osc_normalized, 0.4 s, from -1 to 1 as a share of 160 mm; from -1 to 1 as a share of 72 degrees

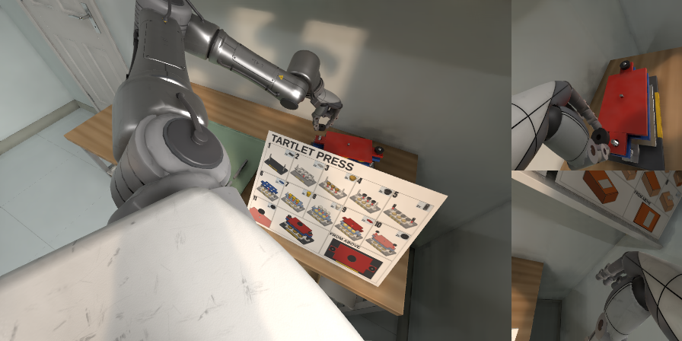R 574 -42 542, 0 0 -100, 100 0 0, 104, tips 9 -10 133, 25 112 135, 7 113 135, -11 113 131. L 592 417 161, -1 0 -100, -97 25 1, 13, tips 15 -30 134, 17 -69 135, 7 -49 68, -11 -47 61. Base. Head 58 53. Camera 96 64 651, 32 51 -80, 84 -54 0

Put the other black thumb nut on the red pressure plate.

[-0.003, 0.001, 0.002, 0.000, 0.000, 0.000, -1.00, 0.000, 0.000, 0.000, 0.000, 0.000, 0.000, 0.000, 0.000, 0.000, 0.000, 0.000, 0.000, 0.009, -0.018, -0.002, 0.003, -0.004, -0.009, 1.00, 0.000, 0.000, 0.000, 0.000, 0.000, 0.000, 0.000, 0.000, 0.000, 0.000, 0.000, 0.000, 0.000, 0.000, 0.000, 0.000, 0.000]
